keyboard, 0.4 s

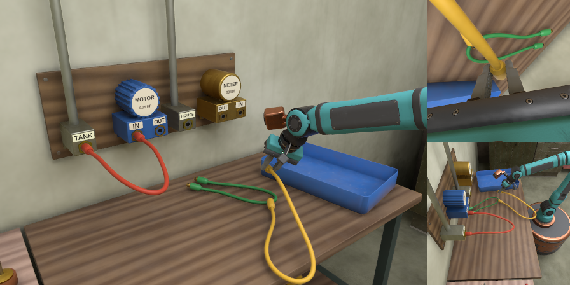R 176 498 1034, -35 84 41, -92 -39 2, 23. Camera 1392, 0 37 93, 100 1 0

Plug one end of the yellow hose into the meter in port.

> a5 r45 w58 q15 j7 x23
